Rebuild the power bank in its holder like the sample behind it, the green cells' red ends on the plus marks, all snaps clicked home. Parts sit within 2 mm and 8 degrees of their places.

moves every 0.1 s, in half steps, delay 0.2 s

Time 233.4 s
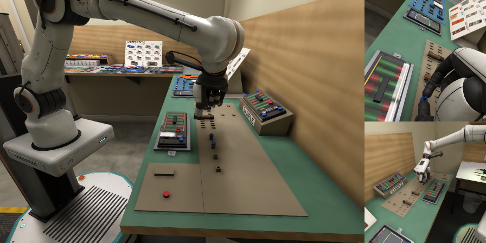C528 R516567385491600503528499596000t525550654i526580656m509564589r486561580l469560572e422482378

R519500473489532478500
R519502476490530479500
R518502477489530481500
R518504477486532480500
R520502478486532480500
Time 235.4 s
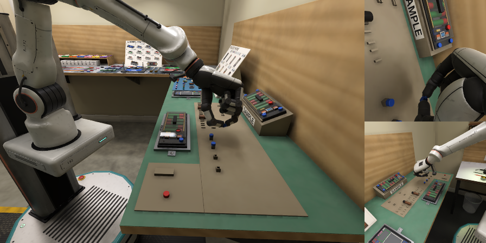C528 R536566364516584447596501529000t525550654i526580656m509564589r486561580l469560572e401470391

R520504483485522497500
R524504482480524498500
R527504480477528498500
R529504478476530496500
R530504477476532499500
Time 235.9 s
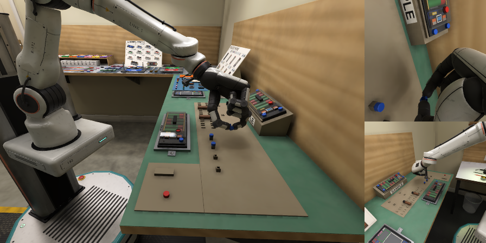C528 R541566359504575433600501508000t525550654i526580656m509564589r486561580l469560572e411474394

R530506477476532502500
R527514480477528504500
R521536482481524503500
R517556486486518502500
R509564492491508502500
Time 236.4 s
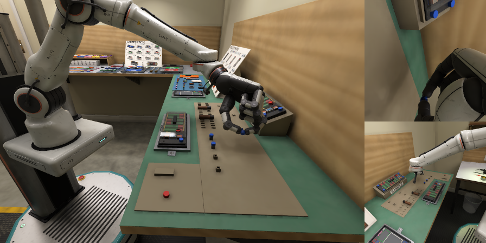C528 R546566353486562423598500482000t525550654i526580656m509564589r486561580l469560572e425482397

R503558497
R502540499
R500526497
R500514497
hold
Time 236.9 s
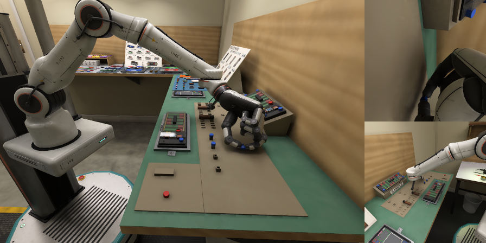C528 R547579352480558421597500476000t525550654i526580656m509564589r486561580l469560572e436492399

R502502499500500500500
hold
hold
Rt500504498i501497499
Rt500501500i500499500
Rt500499500i500501500
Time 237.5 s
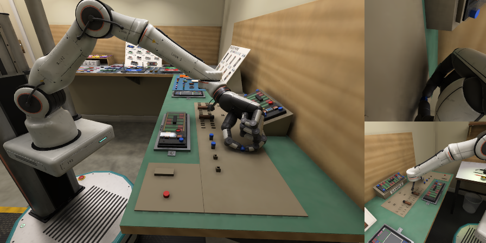C528 R547580352481558421597500476000t525550654i526580656m509564589r486561580l469560572e436492399

Rt500498500
Rt500498499i500502499
Rt500498500i499503500
Rt500498500
Rt500499500i499503500m500499505r500499502l500499502
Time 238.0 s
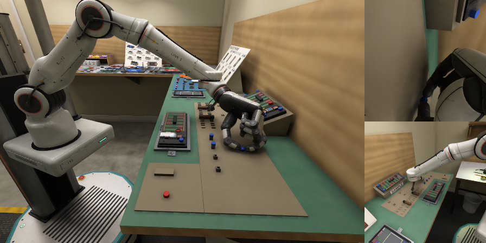C528 R547580352481558421597500476004t524548654i526582656m509564589r486561580l469560572e436492399

Rt500501500i500502500m500498510r500499505l501497507
Rm500497511r500498505l500498504
Rm499499510r500498509l501498507
Rl500500504
Rr500501505l500501504
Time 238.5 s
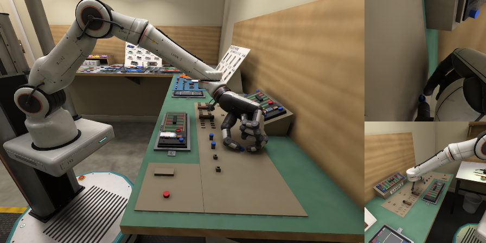C528 R547580352481558421597500476004t524548654i525586657m509561601r486558586l469557578e436492399

Rm500501502r500500503l501500502
Rl501500502
Rr500499502
Rm500500501r500499502l500499501
hold
Rl501499501
Rt500496500i499504500
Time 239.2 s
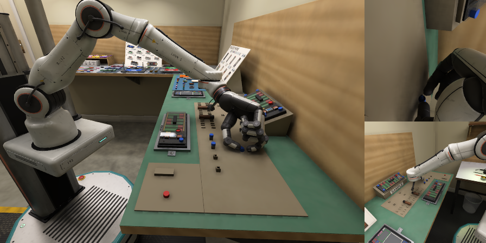C528 R547580352481558421597500476004t524548654i525586657m509561605r486557594l469556584e436492399

Rt500495500i499505500
Ri499504500
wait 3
R500500497
R500490497
R500480497
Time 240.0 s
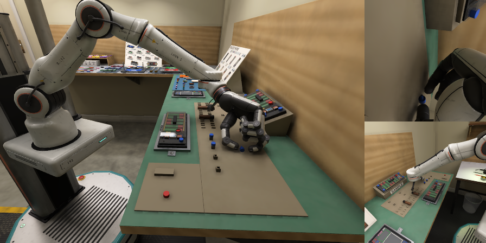C528 R547580352481558421597500476012t524543654i525591657m509562605r486557594l470556584e436492399

R502468499504500499500
R502468496512500498500
R501480494525500495500
R499494493538500492500
R499498493545500488500
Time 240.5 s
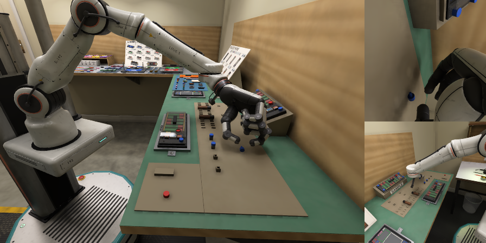C528 R548573352481560423597500477012t524543654i525591657m509562605r486557594l470556584e433489398

R499500493549500487500
R499502493552500488500
R501502492552502488500
R501502492549502487500
R501502492547500487500
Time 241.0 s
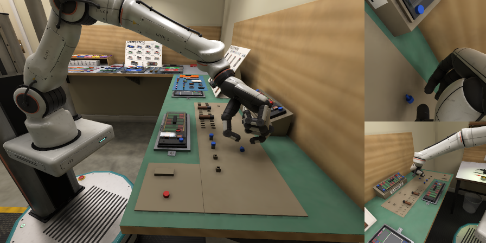C528 R547574353489589456597501477012t524543654i525591657m509562605r486557594l470556584e423481389

R499504493545500488500
R498506491544500490500
R499508490544500490500
R499508490544500490500
R499510490545502488500
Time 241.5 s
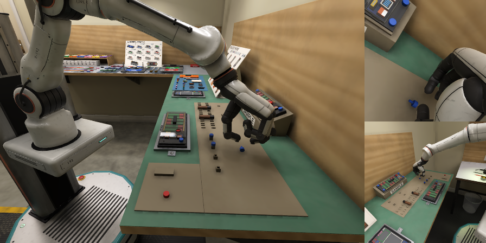C528 R548574354497600492597501477012t524543654i525591657m509562605r486557594l470556584e420480382

R498512491548502489500
R498514491551500489500
R501512492548500489500
R501512492544500490500
R501510494535500492500
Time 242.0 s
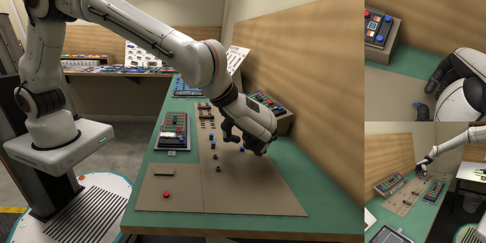C528 R548575354507594533597501476012t524543654i525591657m509562605r486557594l470556584e421482373

R501510494523500494500
R500506497512500495500
hold
hold
hold
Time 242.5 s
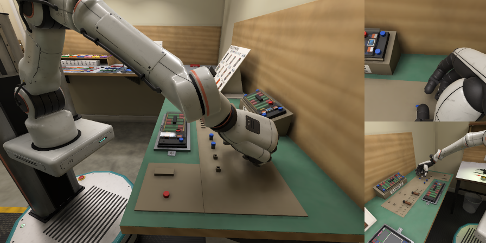C528 R548575355513582556597500477012t524543654i525591657m509562605r486557594l470556584e423486366

R502514499501494502500
R502526499503490503500
R502530499503490503500
R502526499501494502500
R502524499
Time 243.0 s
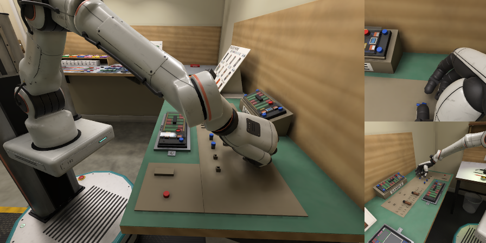C528 R548578355510581557598501481012t524543654i525591657m509562605r486557594l470556584e426489364

R502522499
hold
hold
hold
Rt500507500i501495500
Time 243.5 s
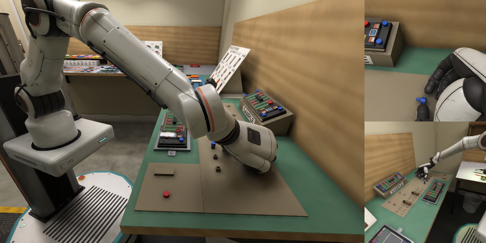C528 R548582355509581558599501483012t524543654i525590656m509562605r486557594l470556584e427491363

hold
hold
Ri500495500
Ri500495500
Rt500501500i500495500
Rt500502500i501495500
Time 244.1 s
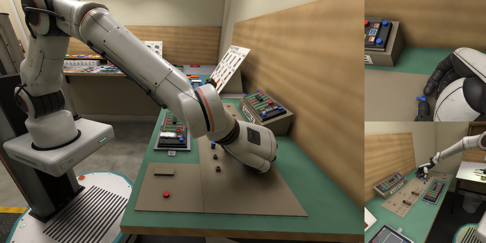C528 R548582355509581557599501483001t525550654i526584657m509562605r486557594l470556584e427491363

Rt500499500i500499500
Rt500501499i500498499m500500499r500500498l500500499
Rt500503499i500497498m500500495r500500496l500500496
Rt500503499r500500496l501500496
Rt500504499m500500495r500500496l501501496
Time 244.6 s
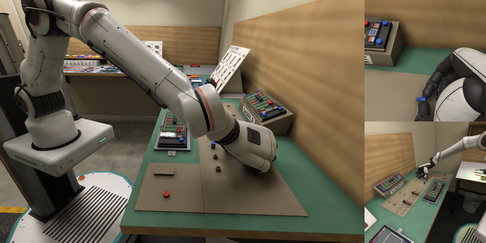C528 R548582355509581557599501483000t525550654i526581657m509561604r486557593l470556584e427491363

Rm500500496r500500496l501501496
Rm500500496r500500496
Ri501497499m500500496r500501496l500501497
Rm500500496r499501496l500501497
hold
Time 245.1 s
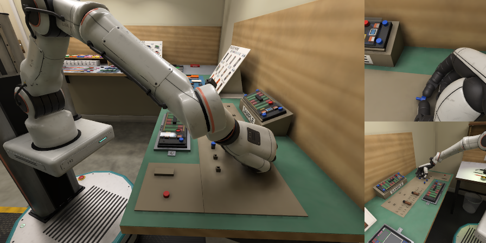C528 R548582355509581558599502483000t525551654i526580656m509562597r486557587l470557577e427491363

R500502497m500501497r499501497l500501498
R500496497
R502492499i500497499m500501499r500502499
R502488499t501502499i500498499m500500501r500502501l501499501
R502492499m500500503r500501502l501499502
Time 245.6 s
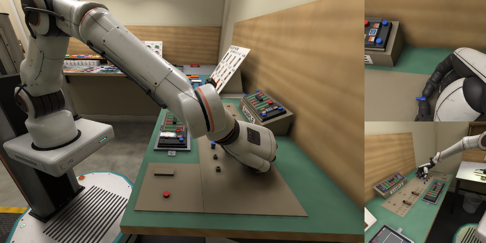C528 R548581355509581558599502483000t524551654i526581657m509563592r486558582l469559574e427490364

Rt500502499m500500503r500500502l501499503
R502502499500498500500m500500503r500499502
hold
hold
R500476497i500497499
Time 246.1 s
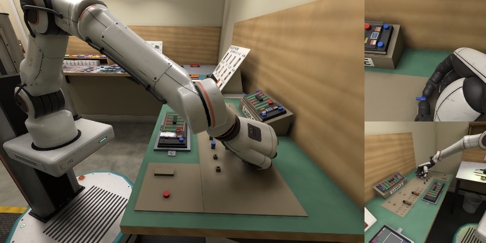C528 R548580355508581558599502483000t525551654i526581657m509563595r486559585l470557577e426490364

R499450496498500501500m500500499r500501499l500500499
R495440494487502503500t501504499i501496498m500500498r500501498
R489454496475502505500i501495498m500501497r500501497l500501498
R486472496468502506500t501505498m500501496r499501496l500501497
R484490493464504507500t501506497i501494497
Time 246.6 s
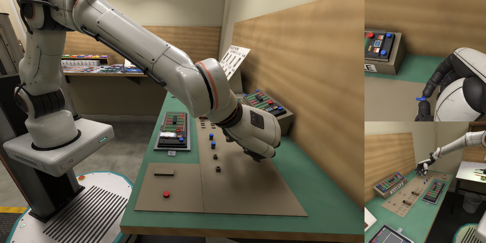C528 R547570355508585552598502483000t525551654i526580657m509563594r486559584l469557576e421484368

R482498494462504508500t501507497i501494497m500501497r500501497l500501498
R482498497462502508500t501507497i501493496r500501498
R483500496461502509500
R482502494461502509500t501507497m500500499
R482500494461502509500i501493497
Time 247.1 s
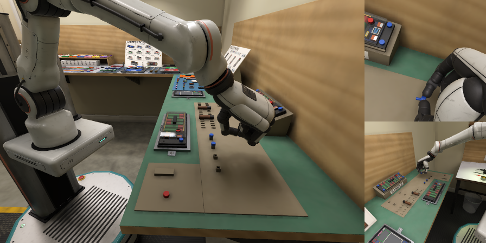C528 R542567352503598522598501479000t525552654i526580656m509564590r486561580l469559573e414477377

R483500496461502509500
R483504496459504511500
R483504496459504511500
R485504494462502511500
R484504493462502511500
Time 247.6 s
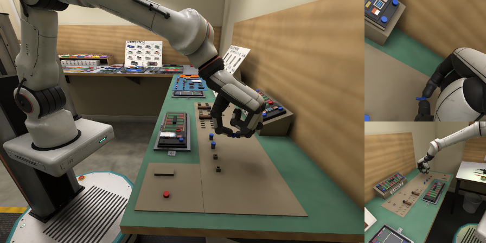C528 R537566349496599490597501476000t525552654i526580657m509564589r486561580l469559573e410474383

R482506494461504512500
R483506496461504512500
R485508494462504511500
R484508493462504511500
R482510491462504514500
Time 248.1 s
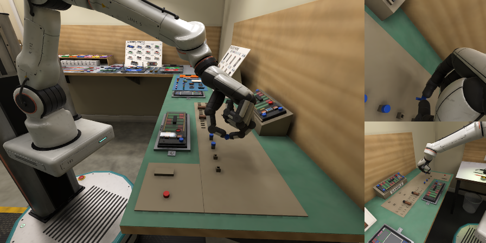C528 R531566346487589457596500473000t525552654i526580657m509564589r486561580l469559573e410473389

R484510493462504514500
R484516493462504514500
R484524493463504512500
R489542493473502512500
R495554494487502506500
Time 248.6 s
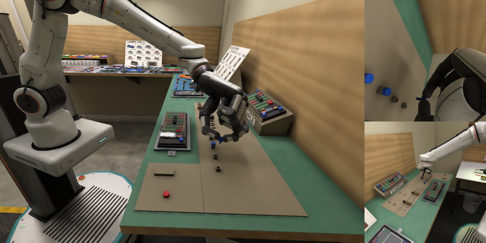C528 R526566343478568430595500469000t525552654i526580657m509564589r486561580l469559573e415475394

R497544497
R499518498498500501500i501494497
Ri501493497
R500504497t501505498i501495498
Rt500503499i500497499
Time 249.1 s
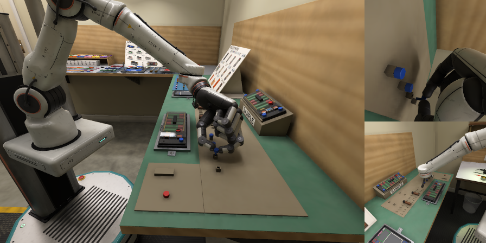C528 R524573342474557422595500468000t525552654i526580657m509564589r486561580l469559573e421479395

Rm500499502r500500501l501500501
R502504499
R503506503m500499503r500499502l501499502
R504508507
R502508509
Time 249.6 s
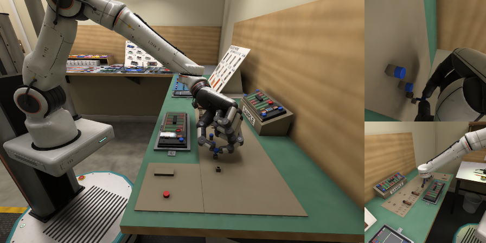C528 R524573342474557422595500468000t525551654i526580657m509563590r486561581l469559573e421479395

R502508506
R501510502
R502512499
R500512497
R500510497
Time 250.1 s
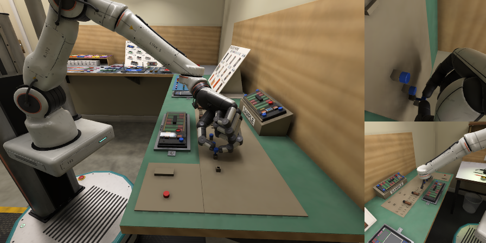C528 R525575344474557422595500468000t525551654i526580657m509563592r486560582l469558574e422480396

hold
hold
R502506499t501504499i501496498
Rt501505498i501495497m500500499r500501499l501500499
R500506497t501504498m500501498r500501498l500501499
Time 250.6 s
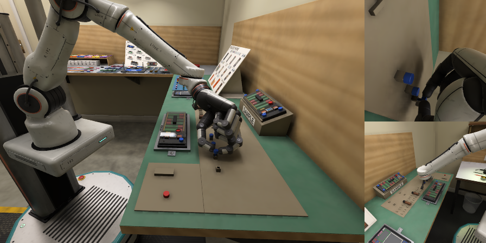C528 R525576344474557422595500468000t524551654i526580657m509563592r486560582l469558574e422480396

R500506497i501497498m500501499r500501499
R502508499m500500501l501500500
R502510499r500500501l501499501
R502508499t501503499
R500506497
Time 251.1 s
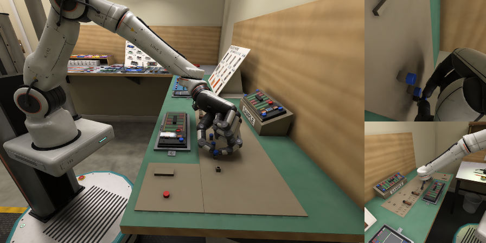C528 R525577344474557422595500468000t525551654i526580657m509564591r486561581l469559573e423480396

hold
hold
hold
Rt500502499i500498499
Rt499500500i500499500
Rt500499500i500501500
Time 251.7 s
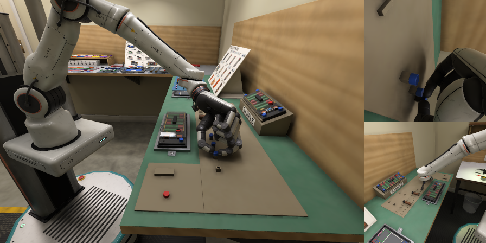C528 R525578344474557422595500468000t525551655i526580657m509563592r486560582l469558574e423481396

Rt500498500i500502500
Rt501498500i500503500
Rt501497500i500503500
Rt500493500i499508500m500499505r500498504l501498503
Rt499494500m500499508r500498506l501497504
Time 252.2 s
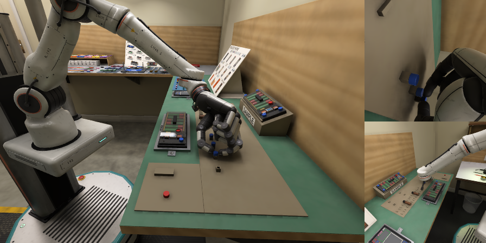C528 R525577344474557422595500468003t525549655i526583657m509563592r486560582l469558574e423481396

Rm500499510r499500506l501498507
Rm500500508r499500505
Rr500500503l500501504
Rr500500503l500500503
Rm499500501r500499502
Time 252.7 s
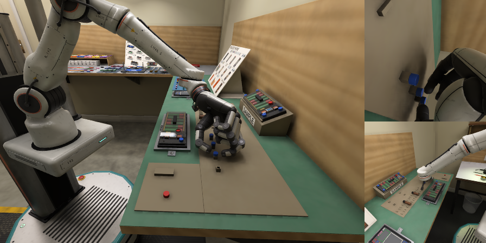C528 R525577344474557422595500468012t524542655i525591657m509562604r485559590l470555582e423481396

Rr500499502
R502494499m500500501l501500501
R502476499r500499502
R500466497504500499500
R499468496513500497500
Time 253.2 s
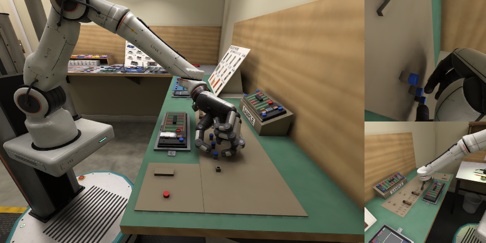C528 R525576345474557422595500468013t524542655i525591657m509562605r486558593l470555584e422480396

R498478494522500495500
R494488492529500491500
R494496492534500487500
R492496491537502488500
R494498492535502489500
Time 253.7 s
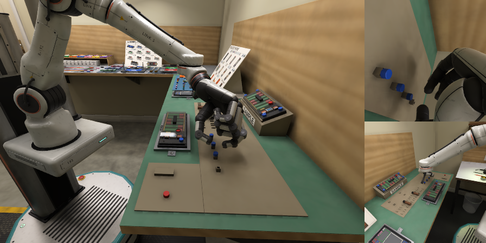C528 R524570345477569431595501469013t524542655i525591657m509562605r486557594l470555585e415476394

R495498491535500489500
R495500491537500488500
R494498490537500488500
R492500491534500487500
R492500491534500487500
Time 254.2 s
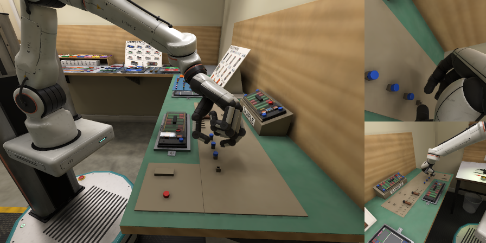C528 R522570345486591460595501468013t524542655i525591657m509562605r486557594l470555585e404471388

R492502491535500489500
R494502490536502490500
R495502491531502490500
R496502493526500491500
R498502494518500493500
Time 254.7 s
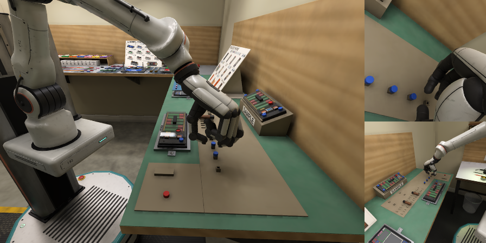C528 R521570345495599490595501468013t524542655i525591657m509562605r486557594l470555585e399469385

hold
R500504497
hold
hold
R516504500501498502500t500502499i500498499
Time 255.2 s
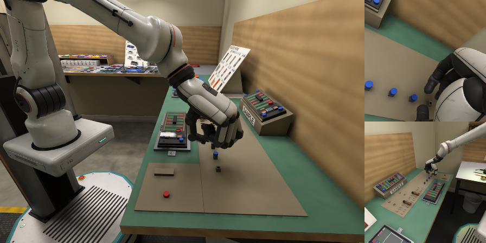C528 R521570345500600500595500468013t524542655i525591657m509562605r486557594l470555585e398469383

R530508501501496502500t500504498i500496498m500500498r500500498l500501498
R524522501500496500500t500501499i500498499m499500500r500500499l500500499
R512534498t500503499i500497499m500500498r500500498l500500498
R504526499t501505499i501495498m500500495r500500496l501501496
R502512499502500499500t501506499i501494498l501501496
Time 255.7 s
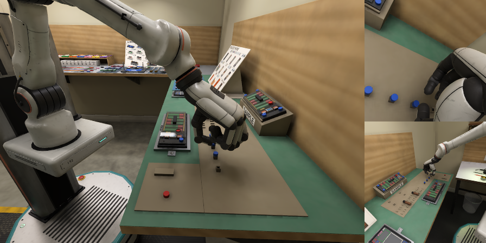C528 R525573345499600500596501470009t524545653i525588656m509562604r486557593l470555583e403471382

Rt500498502i500503502m500500503r500500503l500500502
Rt499495502i499505502m500499505r500500503l500500502
R500506497i499505502m500500503r500500503l500500502
R500514497m500501502r500500501l501500502
R502524496
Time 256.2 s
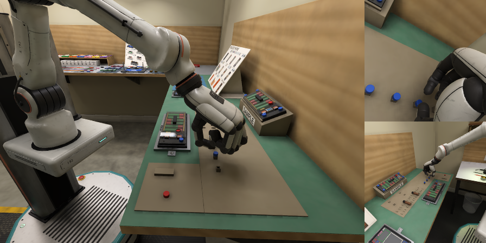C528 R525574345500600501596501470009t524545655i525589656m509561604r486557593l469556583e403471382

R502528496r500500501
R500524497
R500514497500498500500
hold
hold
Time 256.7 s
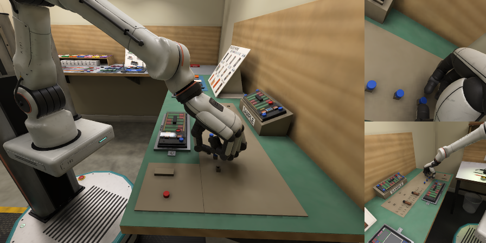C528 R525579345500600501596501471010t524544655i525589657m509562606r486557594l470556585e405472381

hold
Rt500505500i500495500
R502504499
Ri500495500
Rt500503500i501495500
R500504497500502500500i501495500
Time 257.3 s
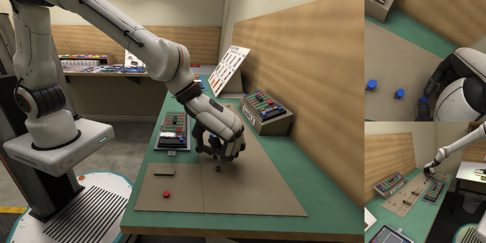C528 R525579345500600501596501471004t524548655i525585657m509562606r486557594l470556585e405472381

Rt500503500i500495500
Rt500499499i500499499
R502504499501500502500t501503498i501496497m500500498r500500498l500500498
Rt502508496i502491495m500499495r500500496l500500496
Rt502511495i502489495r500500496l501500496
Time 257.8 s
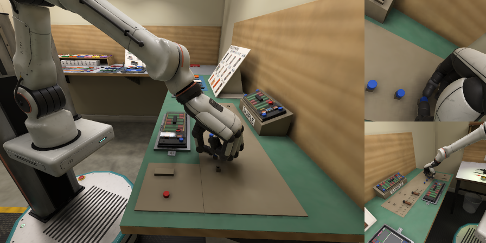C528 R525579345499600501596501470001t524549654i526581656m509562605r486557594l470556584e405472381

Ri501491495m500500495r500500496l501501496
Rt501512495i502490495m500500495r500500496l501501496
Rr500500496
Rm500500496r500501496l500501497
R500498497i501489495m500500496r500501496l500501497
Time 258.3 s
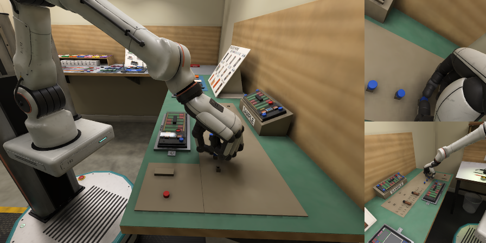C528 R525579345499600501596501470000t525551654i526580656m509562598r486557587l470557578e405472381

R500494497
Rm500500496r499501497l500501497
hold
Ri502489494m500501497r499502498l500501498
hold
